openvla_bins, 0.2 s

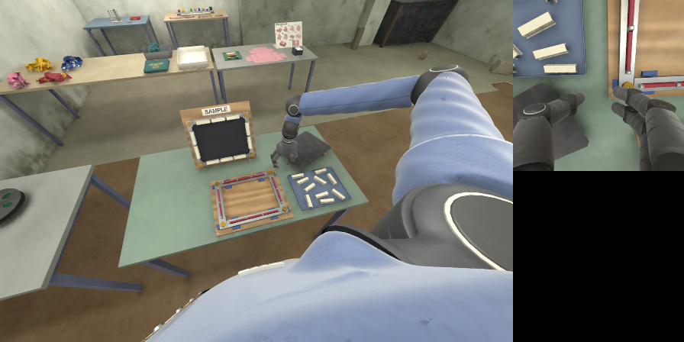R 154 -45 997, -2 61 79, -99 10 -11, 47, tips 0 -35 176, 15 34 178, -15 34 178. Base. Camera 872, 0 -60 -80

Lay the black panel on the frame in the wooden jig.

128 128 128 128 128 128 78 128 128 128 128 128 128 128 128 128 113 95 137
